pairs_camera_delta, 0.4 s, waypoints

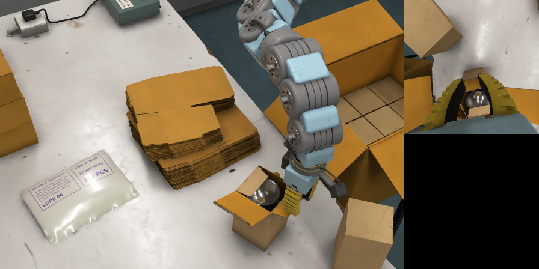R 202 141 1156, 0 67 75, -62 59 -52, 31. Base. Camera 1139, 0 -67 -74

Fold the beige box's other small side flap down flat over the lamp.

position x=+18 y=+39 z=+22 rotation rx=-0.4 ry=+0.0 rz=+0.1 grip=-1 | base forward=+0 left=+0 turn_left=+0.0
